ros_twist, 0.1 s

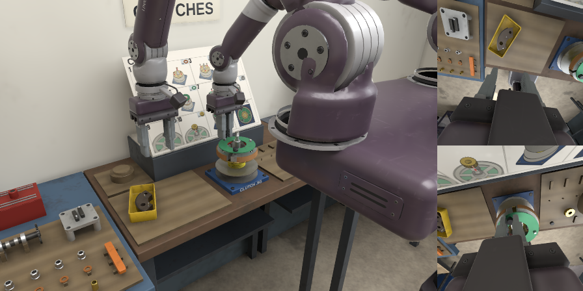R 512 16 137, -1 0 -100, 1 -100 0, 14. L 439 263 195, -1 1 -100, 0 -100 -1, 52. Base. Camera -197 532 532, 74 -51 -44, -57 -82 -1

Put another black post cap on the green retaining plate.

right_twist: {linear: {x: -0.001, y: 0.000, z: -0.030}, angular: {x: 0.00, y: 0.00, z: 0.00}}
right_gripper: {position: 0.000}
left_twist: {linear: {x: 0.000, y: 0.000, z: 0.000}, angular: {x: 0.00, y: 0.00, z: 0.00}}
left_gripper: {position: 0.052}
cmd_vel: {linear: {x: 0.000, y: 0.000}, angular: {z: 0.00}}
